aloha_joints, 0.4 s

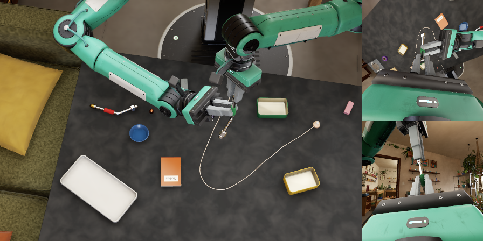R joints 64 47 -73 106 -113 -35 -4, 643 -94 331, 41 69 60, 79 -60 15, 12. L joints 114 -1 -82 61 -83 104 -166, 636 -89 397, 20 3 -98, -74 -65 -17, 12. Torso joints 500. Camera 1323 -272 1718, -42 3 -91, 1 100 3
[1.995, -0.018, -1.435, 1.071, -1.451, 1.812, -2.894, 0.11, 1.117, 0.821, -1.273, 1.844, -1.970, -0.613, -0.078, 0.11, 0.500]

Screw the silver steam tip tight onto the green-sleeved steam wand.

[1.996, -0.019, -1.436, 1.070, -1.450, 1.815, -2.886, 0.22, 1.117, 0.821, -1.271, 1.843, -1.965, -0.611, -0.079, 0.00, 0.500]
